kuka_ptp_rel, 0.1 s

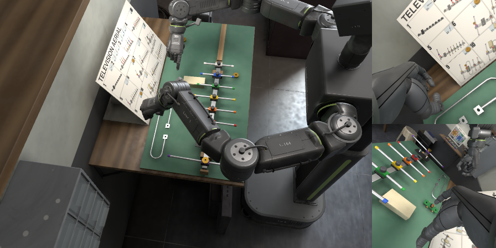R joints 87 34 -84 61 119 -76 -67, 604 -157 127, 0 0 -100, 1 100 0, 52, tips 12 -6 104, 13 80 105, 5 37 62, -8 34 56, -18 33 50. L joints 96 31 -96 82 65 -65 58, 653 124 144, -1 0 -100, -100 0 1, 7, tips 15 -25 90, 15 -54 92, 6 -37 63, -8 -34 56, -18 -33 50. Torso joints 720. Base. Camera 419 700 1122, 10 -49 -87, -99 -16 -2

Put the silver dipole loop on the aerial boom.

R: PTP_REL {A1 0.00, A2 0.05, A3 0.01, A4 0.07, A5 0.00, A6 0.02, A7 0.01}
R: GRIP(27.4)
R: SET_index({index_x 0.0, index_y -5.1, index_z -5.1})
L: PTP_REL {A1 -1.71, A2 -0.37, A3 -0.33, A4 -0.61, A5 -1.55, A6 1.26, A7 0.71}
